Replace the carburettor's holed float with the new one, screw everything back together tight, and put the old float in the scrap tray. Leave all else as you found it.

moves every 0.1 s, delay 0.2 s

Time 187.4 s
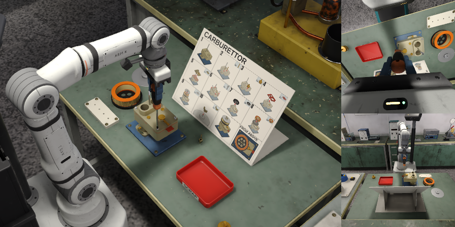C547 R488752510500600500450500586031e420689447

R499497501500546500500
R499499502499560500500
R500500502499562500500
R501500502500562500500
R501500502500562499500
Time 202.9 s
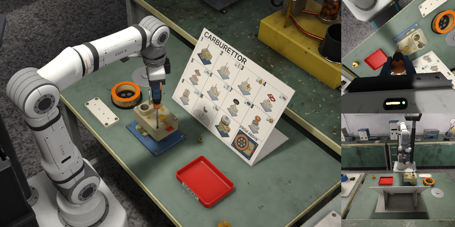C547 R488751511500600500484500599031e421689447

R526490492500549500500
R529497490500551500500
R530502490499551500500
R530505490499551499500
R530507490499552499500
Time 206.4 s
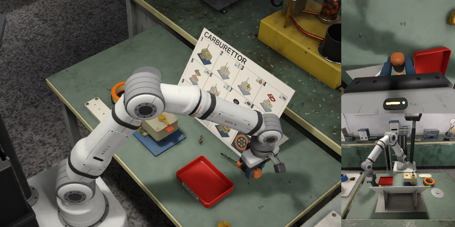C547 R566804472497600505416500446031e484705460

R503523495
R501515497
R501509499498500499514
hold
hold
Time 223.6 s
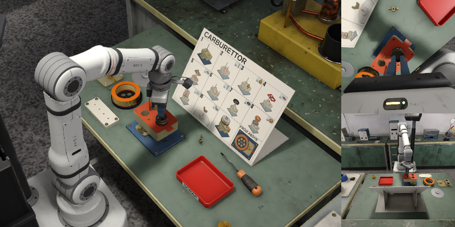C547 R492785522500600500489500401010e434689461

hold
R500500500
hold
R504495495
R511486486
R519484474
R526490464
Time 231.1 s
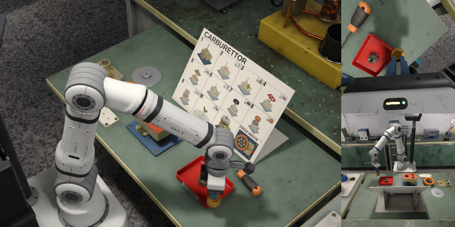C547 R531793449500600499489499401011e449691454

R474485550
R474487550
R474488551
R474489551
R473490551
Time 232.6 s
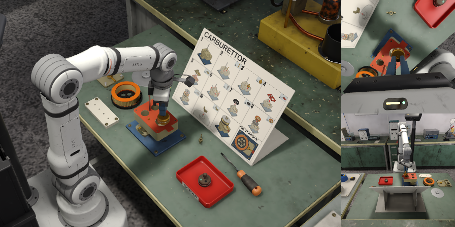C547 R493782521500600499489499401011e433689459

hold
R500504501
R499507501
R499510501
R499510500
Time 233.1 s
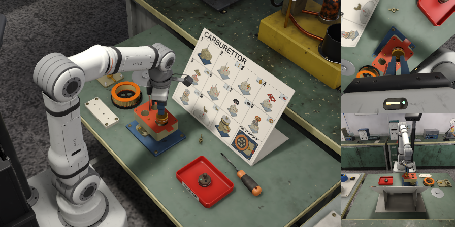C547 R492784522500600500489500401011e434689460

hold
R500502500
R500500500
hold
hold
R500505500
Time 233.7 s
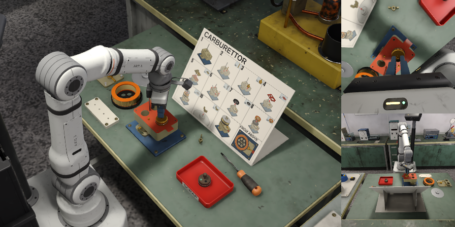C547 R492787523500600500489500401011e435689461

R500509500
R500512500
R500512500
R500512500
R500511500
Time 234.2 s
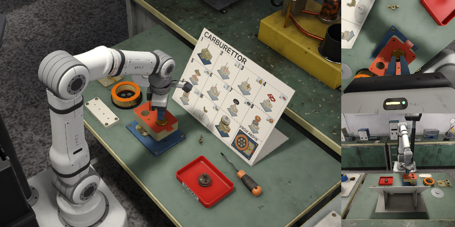C547 R492791523500600499489499401011e436689462

hold
R500502500
R500502500
hold
hold
R500502500500500500513
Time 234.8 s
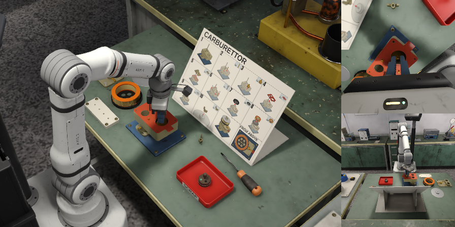C547 R492794523500600500489500401011e437689464

hold
hold
hold
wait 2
R500495500
R500487500
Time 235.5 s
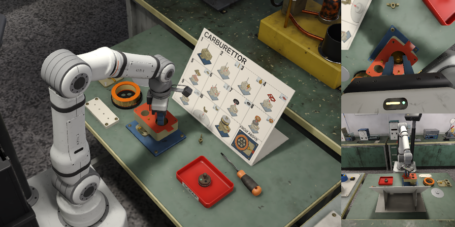C547 R492795523500600500489500401024e437689464

R500473502500499500532
R499459505500495500500
R498450511500492500500
R496448519500491500500
R493454529500491500500
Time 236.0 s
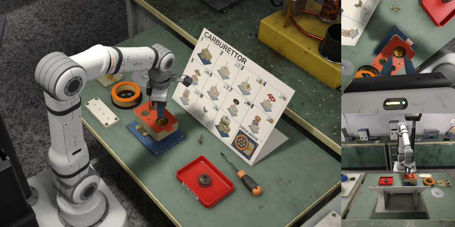C547 R491782524500600500493500400035e434689461

R489461538500490500500
R484472545500490500500
R481483551500491501500
R478494553500491501500
R476503553500491500500
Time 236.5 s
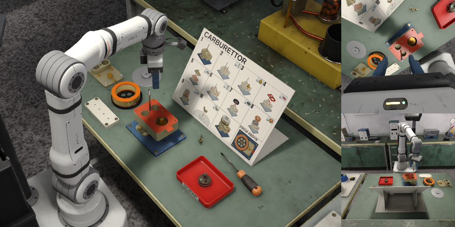C547 R486763541501600500510500400056e435689463

R474509551501491500500
R473513549501491500500
R472517548501491501500
R471520546500490500500
R470523544500490500500
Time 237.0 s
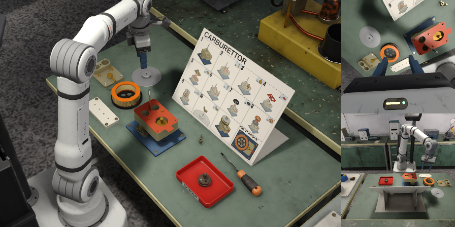C547 R473765566500600500525500403056e439692479

R469525543501491500500
R468527541501491501500
R467528539501491501500
R467529537500491500500
R466530535500491500500
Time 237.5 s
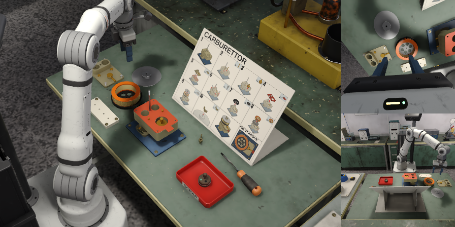C547 R457777587500600500541500409056e439698497

R466532534501491500500
R466534532501491501500
R466536530501491500500
R467538527500491500500
R471536522500493500500
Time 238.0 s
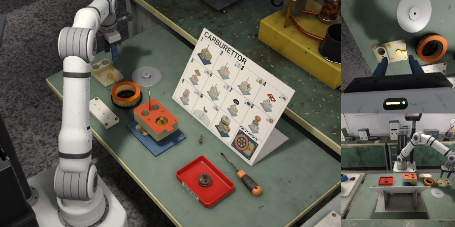C547 R439793604500600500554500416056e434707514

R477532516501495501500
R485522510501497501500
R493511504
hold
hold
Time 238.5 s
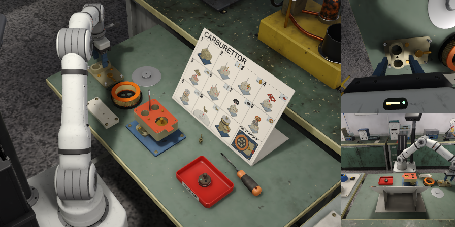C547 R427808613500600500562500422056e429717525

hold
R500505500
R500510500
R500512500
R500510500
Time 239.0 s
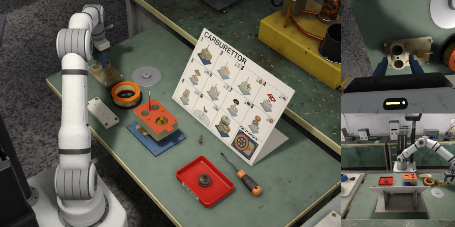C547 R427810613500600500562500422056e429718526

hold
hold
R500500500
R500500500500499500460
R500500500500499500460
R500500500500500500460
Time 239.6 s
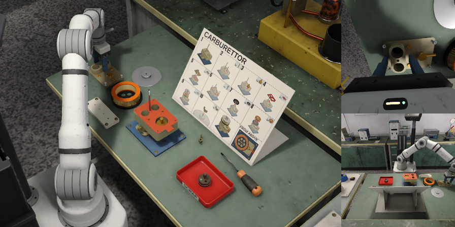C547 R427813613500600500562500422056e429719527

R500500500500500500460
R500500500500500500490
R500500500500500500490
R500500500500500499490
hold
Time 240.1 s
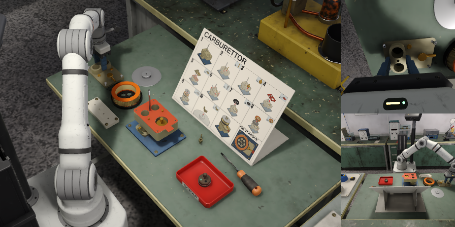C547 R427813613500600500563500422040e429719527

hold
hold
hold
hold
hold
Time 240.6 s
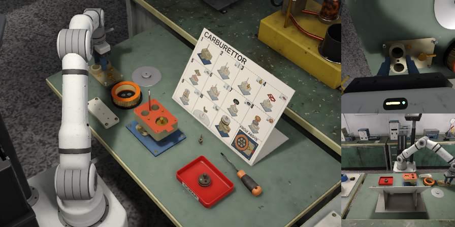C547 R427813613500600500563500422040e429719527

R500493500
R501485498
R505470492
R510459484
R516455476
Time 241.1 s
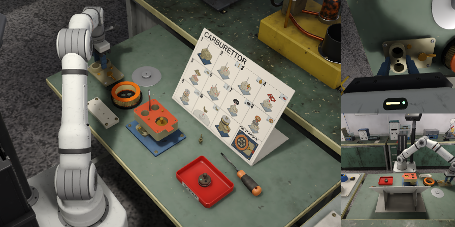C547 R427810613500600500563500422040e429718526

R520457470
R523460466
R524462464
R524464463
R525466463
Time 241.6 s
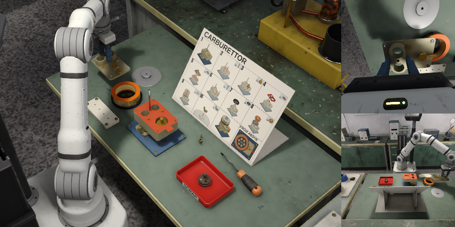C547 R437790599500600500563500422040e432706512

R526467462499501500500
R526468461
R526469460
R527470459
R528472459
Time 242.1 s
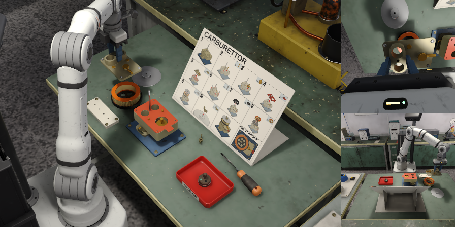C547 R450774581500600500562500422040e435696493

R528473459
R528475458
R529476457
R530479456
R530482456
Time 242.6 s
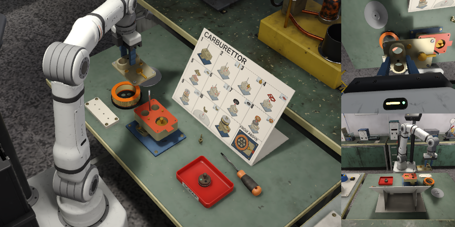C547 R464761560500600500562500422040e435691474

R529491456500500500500
R528500457
R523511466
R515516478
R507513490
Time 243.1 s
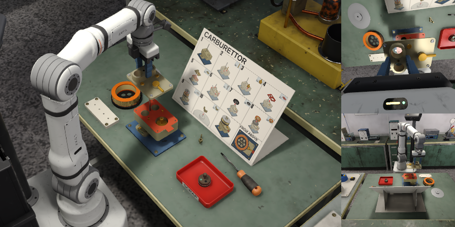C547 R479757539500600501562501422040e432689460

hold
R501499499
hold
hold
hold
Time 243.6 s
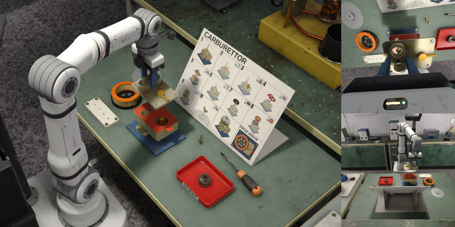C547 R482761535500600501562500422040e431689458

R500503500499500500500
R500508500
R500512500
R500511500
R500507500
hold
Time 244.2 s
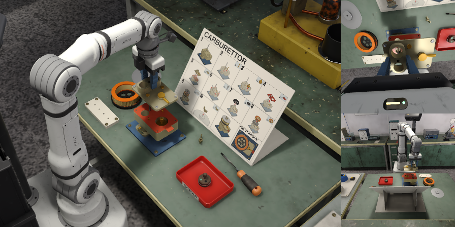C547 R482764535500600500562500422040e432689459

hold
hold
R500513500
R500528500
R500539500
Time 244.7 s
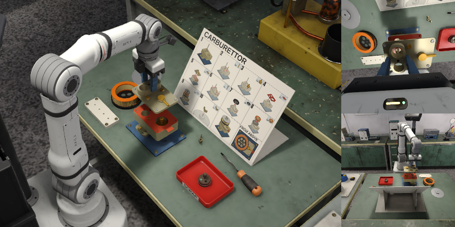C547 R482767535500600499562500422040e432689459

R500539500
R500533500
R500526500
R500518500
R500515500
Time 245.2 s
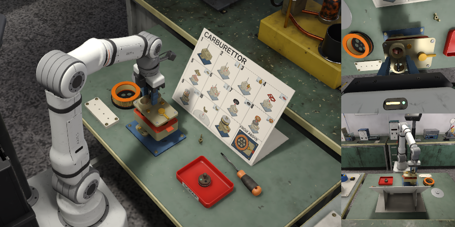C547 R482784535500600500562500422040e435689464

R500508500
hold
hold
R500502500500499500512
hold
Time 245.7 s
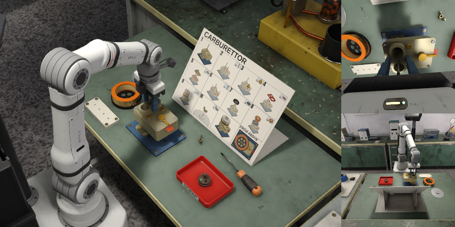C547 R482790535500600500562500422040e437689466

hold
hold
R500498499
R500492499
R502483500500502500500
R514472502500509500500
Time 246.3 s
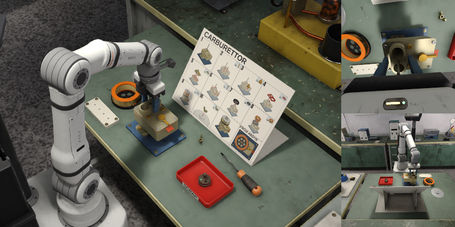C547 R482790535500600500563500422052e437689466

R529465504500516500497
R544469504500520500500
R553478503500522499500
R558489499500522499500
R559496495500521500500
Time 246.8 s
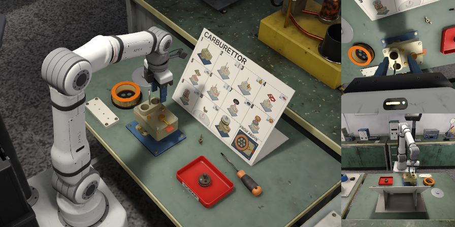C547 R492777536499600500548500412049e438690466

R558502489500521500500
R558505485499521499500
R555508480499521499500
R553510476500521499500
R550513472500522499500
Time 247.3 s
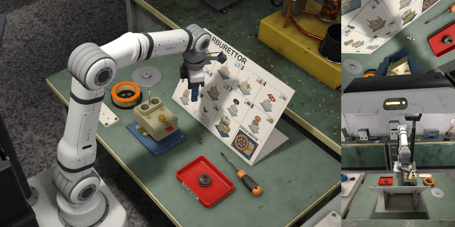C547 R521775534499600500512500401049e453693475

R548515468500521499500
R544517463500521500500
R540518459500521500500
R535519456499521499500
R531520455499521499500
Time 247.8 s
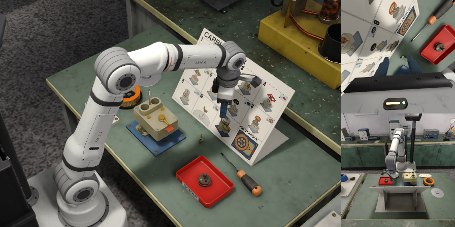C547 R546782519499600500476500403049e468699476

R527521452500521499500
R524522450500521499500
R519523448499521500500
R516523448499521500500
R512525448500521500500
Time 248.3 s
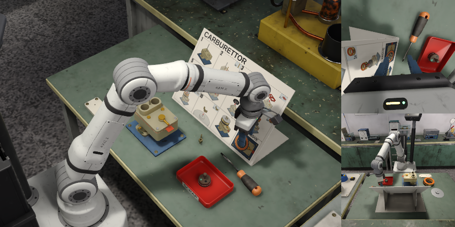C547 R562792496500600501442500418049e478703470

R509527450500519499500
R505526459499515499500
R502523470499510500500
R501513484
R500505493
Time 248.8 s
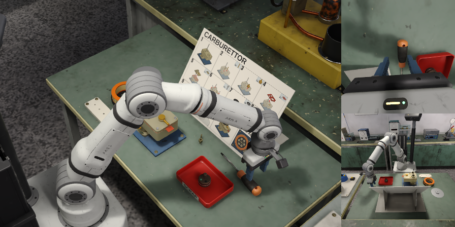C547 R568805472500600500419500442049e485706461

hold
hold
hold
R498508500500502500500
R496517500500503500500
R496523500
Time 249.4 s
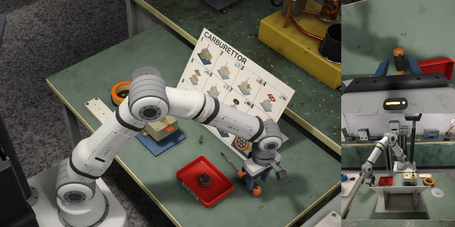C547 R569808467500600500416500445049e487707460

R498520500
R500512500
hold
hold
R499499500500500499460
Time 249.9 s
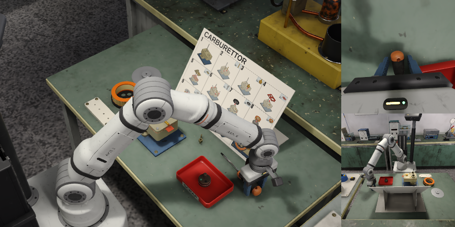C547 R567817467500600500415500448049e489709460

R499500500500500500460
R499500500500500500460
R500500500500500500460
R500500500500500500466
hold
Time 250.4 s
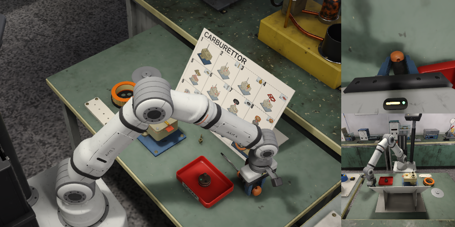C547 R567817467500600500415500448034e489709460

hold
hold
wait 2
R500482500
R500464500
R500448500
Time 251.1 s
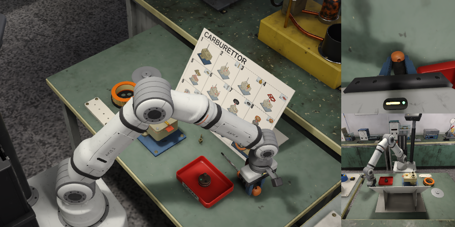C547 R567817467500600500415500447033e489709460

R501445500
R501444500
R500444500
R500445500
R501448500500499500500
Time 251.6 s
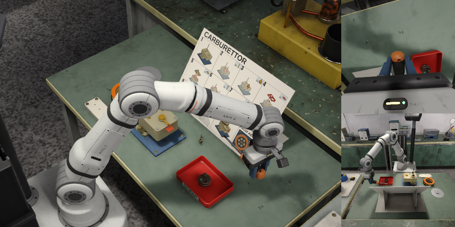C547 R567791467500600500415500447033e481703460

R502459500498490499500
R503470499496480497500
R505480500494468495500
R506483500494459492500
R506484500494455490500
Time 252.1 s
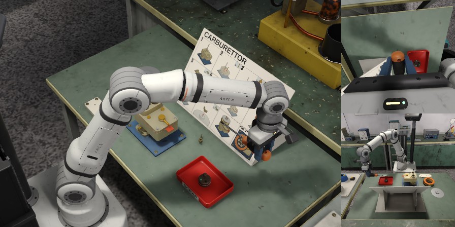C547 R568770467503600496426500433033e475700460

R506483500496455489500
R507484502497456489500
R507486503498460487500
R507491502499474481500
R507494501500489475500
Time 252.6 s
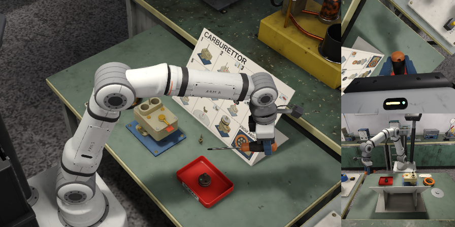C547 R572763468524597499493500400033e466696459

R507496501502498472500
R507497501502500471500
R506497500502501471500
R505497500502501470500
R504497501503500470500
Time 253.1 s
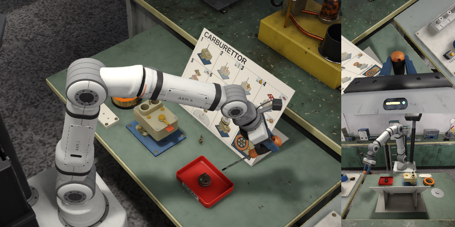C547 R575760468563577505509499400033e450691457

R504498501503500471500
R503499501502500473500
R503503500502500475500
R503511501502500474500
R502519500502500473500
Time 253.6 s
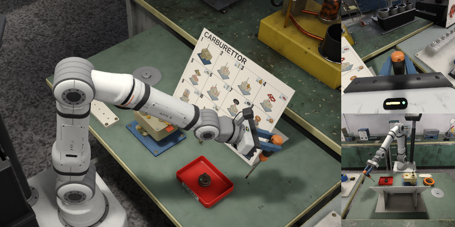C547 R577759469592538508509499400033e443690456

R501522500502500473500
R500521500502500476500
R500519500501500484500
R500518501
R500516500
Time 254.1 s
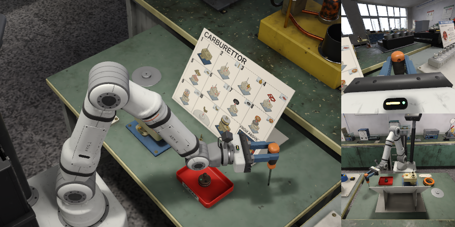C547 R578768469600496509509500400033e463694458

R501515500
R501510500
R498508500500500502500
R488511499500500510500
R477515498499500518500
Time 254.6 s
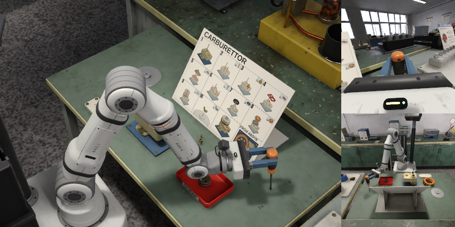C547 R578774469599491509509499400032e473699459

R474517498499500524500
R481516498498500524500
R487515498497501524500
R490512498497501523500
R489509500498500524500
